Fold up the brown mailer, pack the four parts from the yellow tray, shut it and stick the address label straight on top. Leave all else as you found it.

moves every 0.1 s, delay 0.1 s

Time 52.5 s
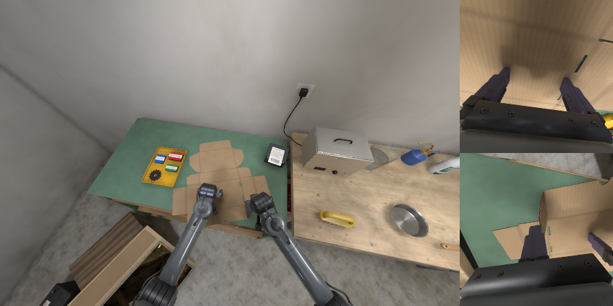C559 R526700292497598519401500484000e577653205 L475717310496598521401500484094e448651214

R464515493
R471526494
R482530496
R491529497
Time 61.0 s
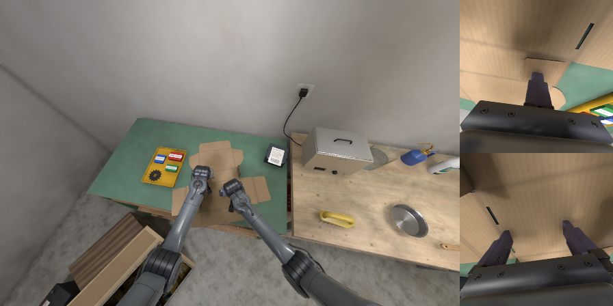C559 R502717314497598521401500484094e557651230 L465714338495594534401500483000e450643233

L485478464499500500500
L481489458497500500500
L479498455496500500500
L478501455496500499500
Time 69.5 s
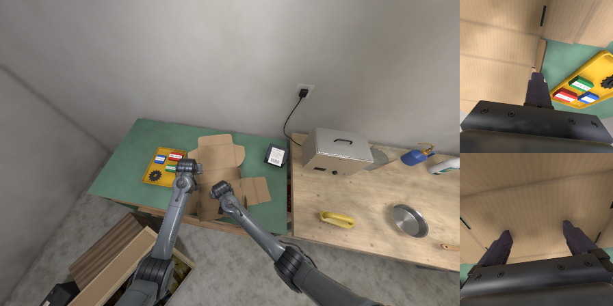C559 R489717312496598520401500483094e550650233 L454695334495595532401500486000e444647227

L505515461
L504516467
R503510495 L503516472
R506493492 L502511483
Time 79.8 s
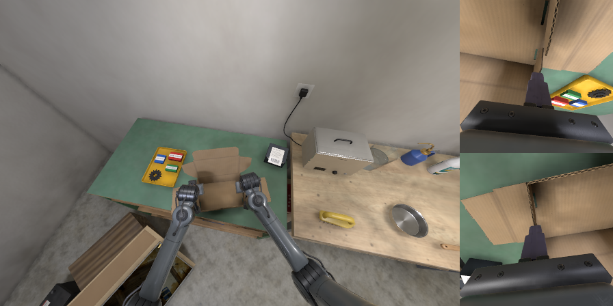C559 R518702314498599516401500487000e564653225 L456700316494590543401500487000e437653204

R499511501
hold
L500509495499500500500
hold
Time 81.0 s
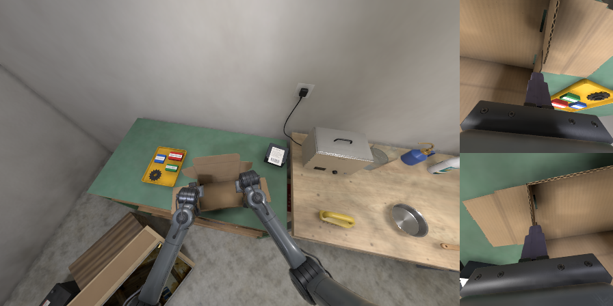C559 R518701312498599513401500487000e562652226 L456702314494590544401500487000e437653202

R500504498 L499508499
R500507502
R499511506
R499514508
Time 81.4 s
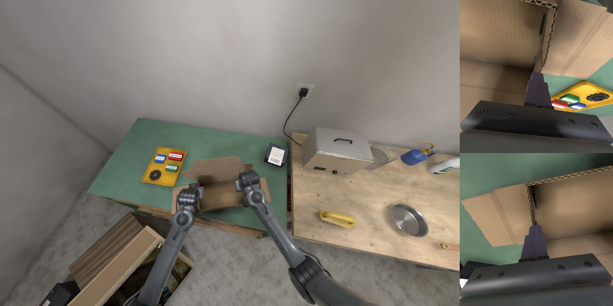C559 R518702314498599513401500487000e562652227 L456702313494590544401500487000e436653201

R499514506
R500512503
R500512501
hold
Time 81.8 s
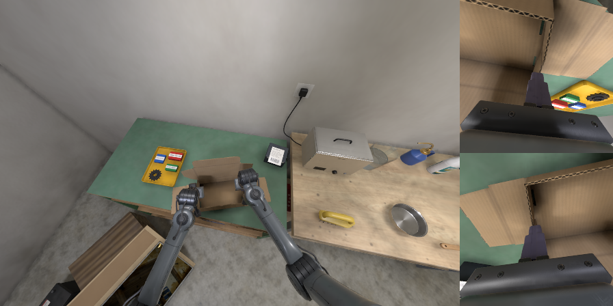C559 R518704316498599512401500487000e560652229 L456703313494590544401500486000e436653202

hold
R501511501
L498497498
L495479493
L485474490
L469490487499500500500
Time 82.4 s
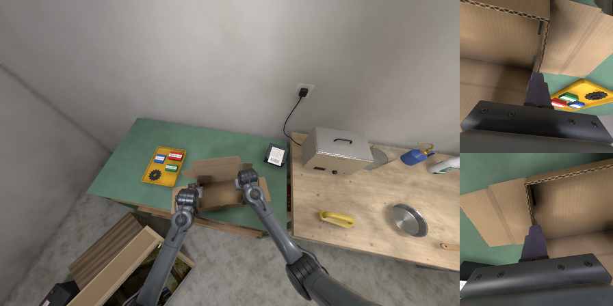C559 R518703316498599512401500487000e560652229 L455698312494590544401500487000e435653201

L457505487496500499500
L454510490492501499500
L454512493489500499500
L453512494487500499500
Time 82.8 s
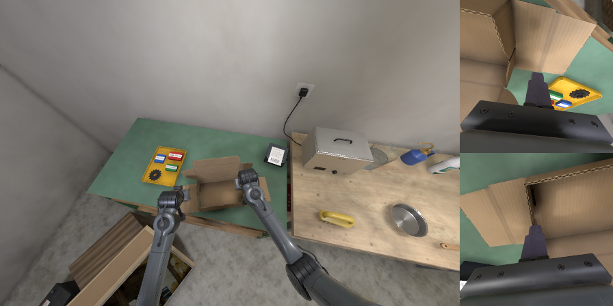C559 R518703316498599513401500487000e560652229 L439698306495592538401500487000e440654195

L455514495486500499500
L457518496487500498500
L467527496490500499500
L482537497494500500500
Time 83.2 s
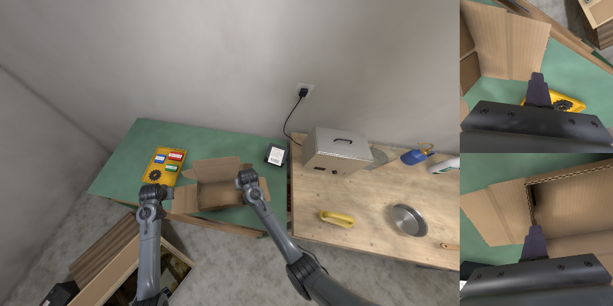C559 R518703316498599513401500487000e560652229 L419705304498598519401501487000e443653206

L493535498
L498521499
L503508500
L508502501
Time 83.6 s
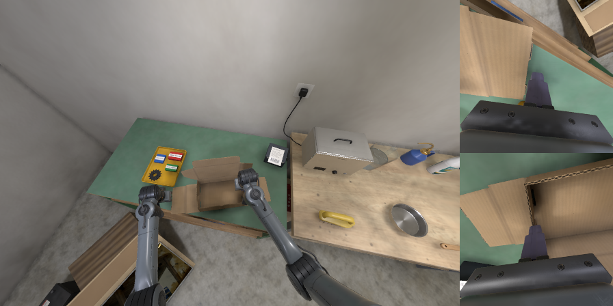C559 R518703316498599513401500487000e560652229 L415718303498599514401500488000e440652209

L509498501
L506493501
L503485500
L507476501
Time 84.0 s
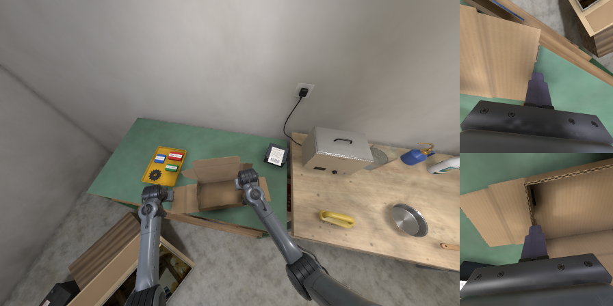C559 R518703316498599513401500487000e560652229 L417717304498599514401500487000e440652209

L513472502
L521472503
L527477503
L532483503502500499500
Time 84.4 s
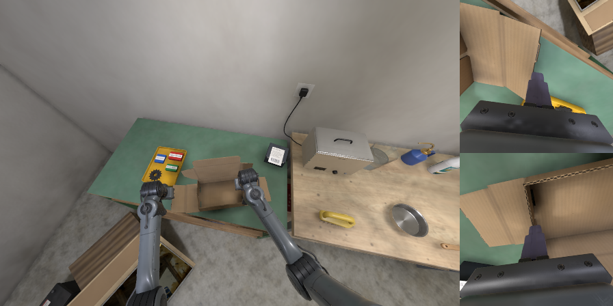C559 R517703316498599513401500487000e560652229 L422705305497599514401499487000e441652208

L529492503503500499500
L522503502
L514512501
L508517500
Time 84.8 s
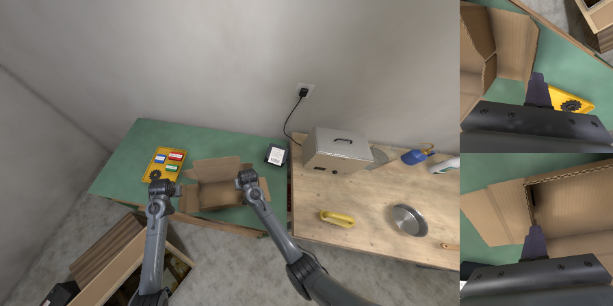C559 R517703316498599513401500487000e560652229 L432701306498599516401500487000e442653207

L507509500500500500500
L510493501
L513481502502500500522
L515476502505500500500
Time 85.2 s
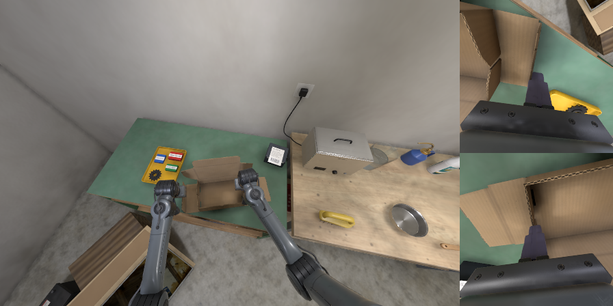C559 R517703316498599513401500487000e560652229 L436704306498599516401500487000e442653207

L517476502506500500540
L522479502506500501540
L527486503505500501540
L530494503504500500540
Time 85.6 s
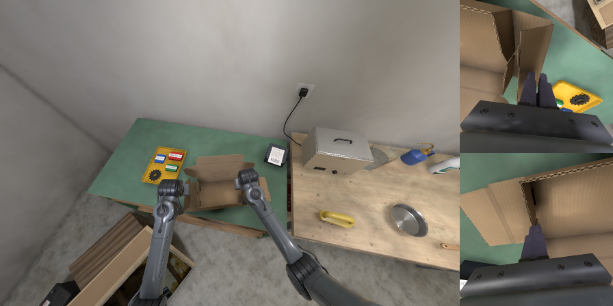C559 R518703317498599513401500487000e560652229 L444694307497597524401500487015e441653204

L527504503503500500540
L522513502504500500540
L516519501505500500531
L513522500507500501500
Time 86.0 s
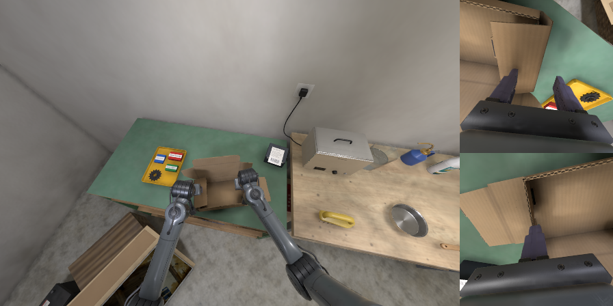C559 R517703317498599513401500487000e560652229 L455695309496595530401500487073e438653205

L507522499508500501497
L500520498509500501500
L497518498509501502473
L497518498508501505500
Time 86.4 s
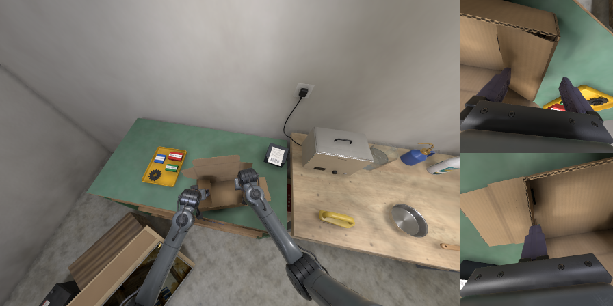C559 R517703317498599513401500487000e560652229 L459703309495591541401500487090e433653201

L498516498506500506460
L498513498503500504465
L498509499500500501464
L497506499
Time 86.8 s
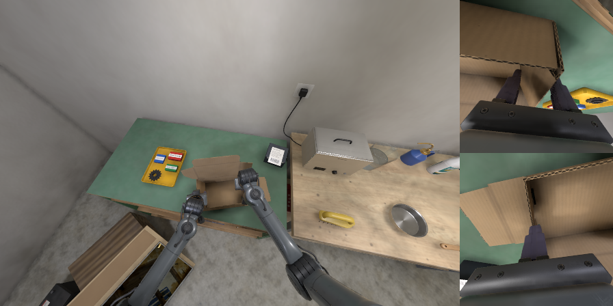C559 R518703317498599513401500487000e560652229 L458710309489586549401495487047e427652200

L497503499
L496502499500500501500
hold
hold
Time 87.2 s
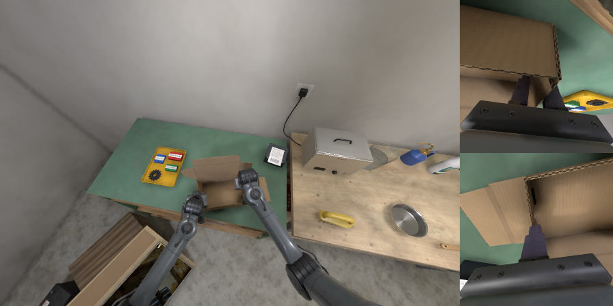C559 R518703317498599513401500487000e560652229 L458712309490586549401495487026e427652200

L497502499500500501491
hold
L497501499
hold
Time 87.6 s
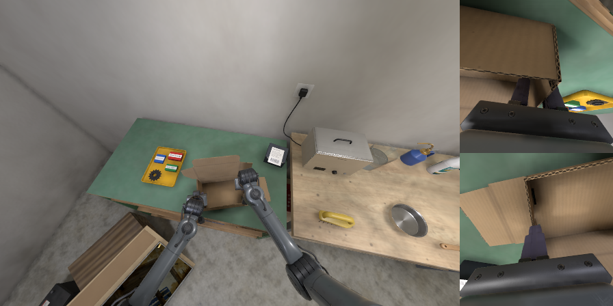C559 R518703317498599513401500487000e560652229 L458712309489586550401495487026e427652200

hold
hold
L497500499499500501497
hold
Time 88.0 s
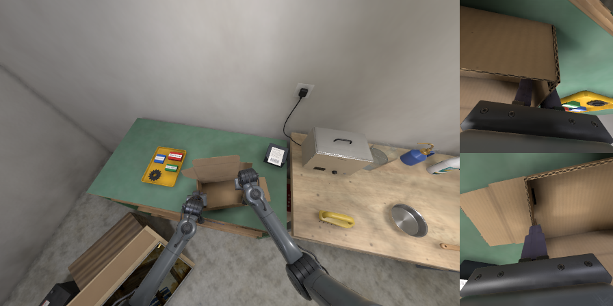C559 R518703317498599513401500487000e560652229 L458712309490586550401496488019e427652200

hold
hold
L497500499500499502500
hold
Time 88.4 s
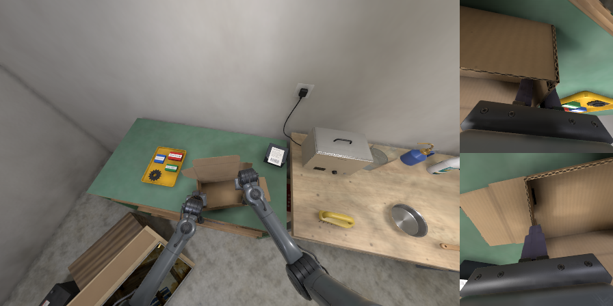C559 R518703317498599513401500487000e560652229 L458712309491587549401496488018e428652200

hold
L498500499
hold
L498500499500500501493
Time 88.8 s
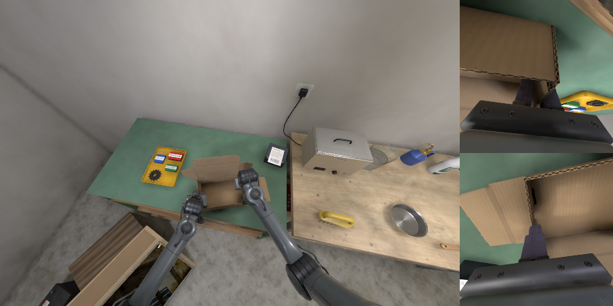C559 R518703317498599513401500487000e560652229 L458712309490587549401496487018e427652200

R500499497 L497501499
R500482498 L496502499500499501500
R513476503503500500500 L498502500
R534486509507500501500 L499503501
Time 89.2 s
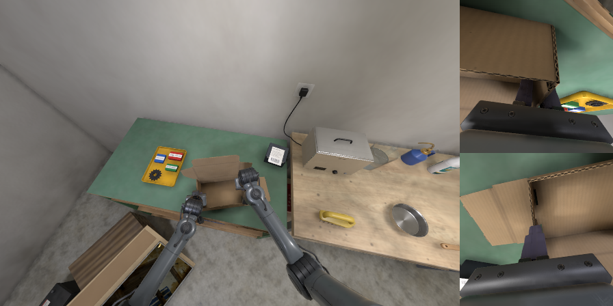C559 R518700316498599512401500487000e561652230 L457712309490586549401496487018e427652200

R546501508506500501500 L500505499
R547507508 L500506498
R546510508499500500500 L500509498
R546512507497500499500 L500514498
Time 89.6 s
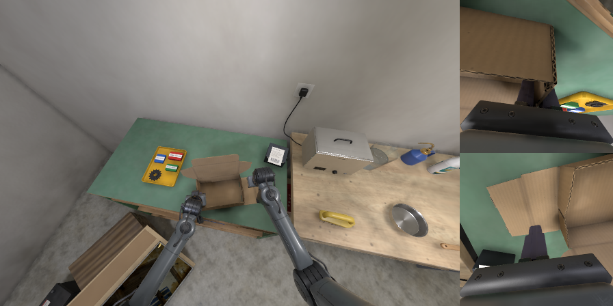C559 R535698320497598520401500487000e565653224 L457712309491586549401497487014e428652199

R545514506497500499500 L500518498e497499506
R545517506497500499500 L500521497499500502507
R533527504 L501520497499500502506
R519538502499500499500 L501522497
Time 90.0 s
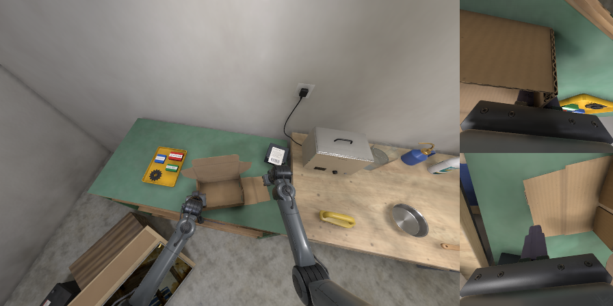C559 R557706323498599515401500487000e563653225 L456715309490587549401497486014e428652200

R508531499 L501522497
R504512499 L501520498502501502510
R502501499500500500500 L501520498502501502505
L501521497
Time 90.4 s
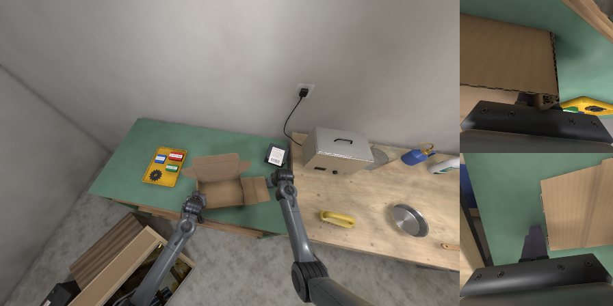C559 R560716324498599514401500487000e563653225 L456716309490587547401497486014e428652200

L501522497
hold
L501521497
L501522497
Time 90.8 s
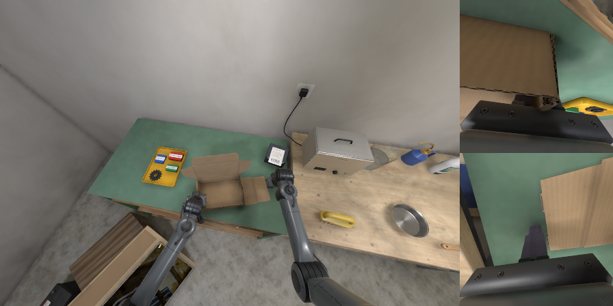C559 R560716324498599514401500487000e563653225 L456716309490588547401496486020e429652200

hold
L500522497503501502508
L501516498
L501508498
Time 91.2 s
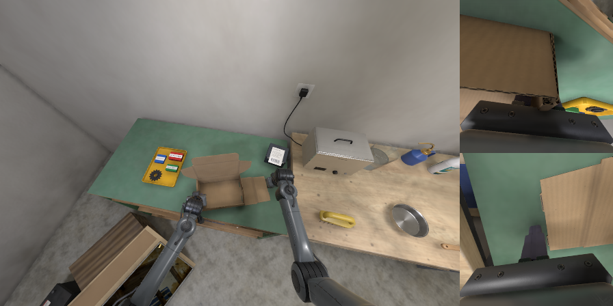C559 R560716324498599514401500487000e563653225 L457716309490588547401496486019e428652200

L503505499
hold
L501506499503500501500
L501506498
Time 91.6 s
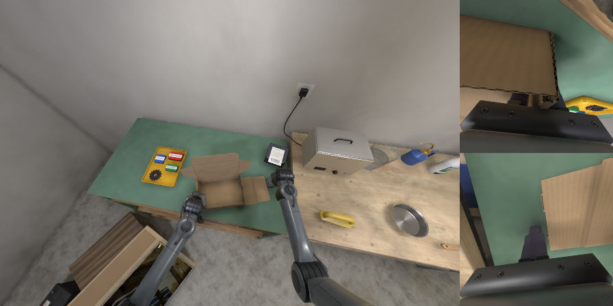C559 R560715324498599514401500487000e563653226 L456716309490588547401495487028e428652201

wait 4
R501501498
hold
hold
R498503501
R496506502500499500500
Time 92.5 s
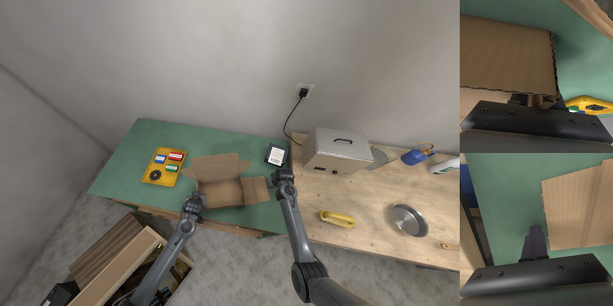C559 R560715323498599514401500487000e563653225 L456716309490587548401495487028e428652201

R497507502
R499507499
R496505498
R492502497
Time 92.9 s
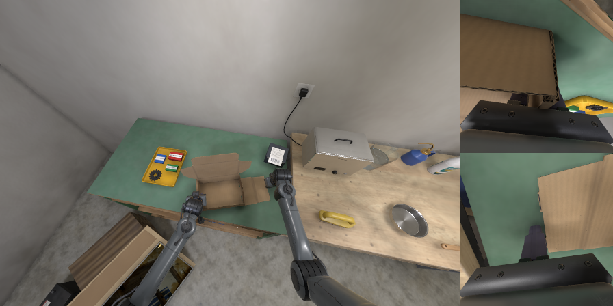C559 R558718325498599514401500486000e563652227 L456716309490587548401495487028e428652201

R491497497
R495491498
R494482498
R490475497
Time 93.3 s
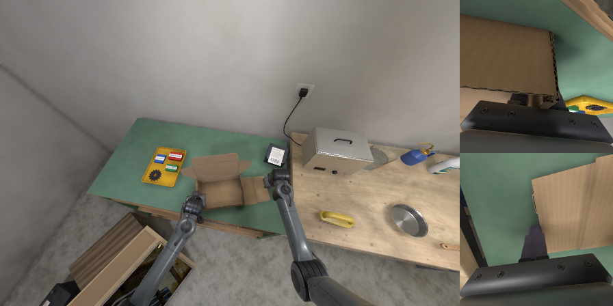C559 R556716324498599514401500486000e563653226 L456716309490587548401496487028e428652200

R482472496
R476474495
R470481494501500501500
R469488494502500501500
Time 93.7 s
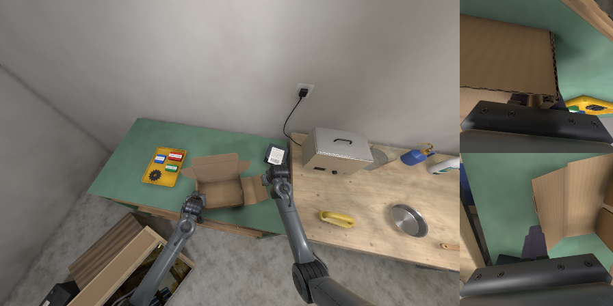C559 R550704323499599514401501486000e564653226 L456716309490587548401496487028e428652200

R476498494
R485506495
R491514497
R494515498
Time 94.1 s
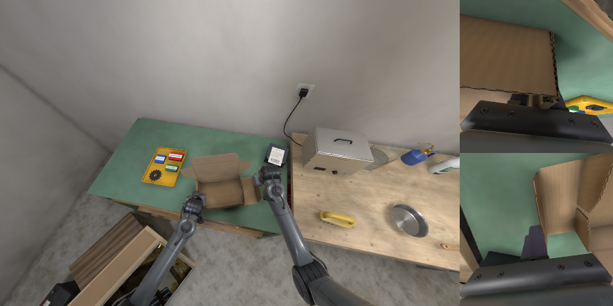C559 R540702322498599516401501486000e564653225 L456716309490587548401496487028e428652200

R493502497
R489486497501500500522
R486478497504500501500
R485477497506500501540
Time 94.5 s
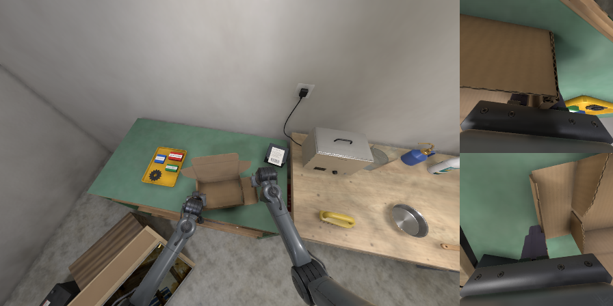C559 R537702321498599517401500486000e564653225 L456716309490587548401496487028e428652200

R481479496506500501540
R476483495505500501540
R472492494503500501540
R472500494502500501540
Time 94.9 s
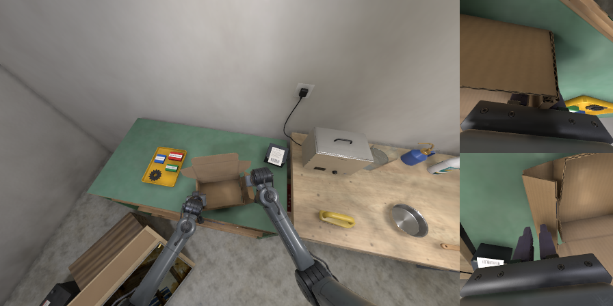C559 R528693320497597525401500486023e567653225 L456716309490587548401496487028e428652200

R476510495503499501540
R482517496504499500538
R487521496506500501500
R491523497508500501504
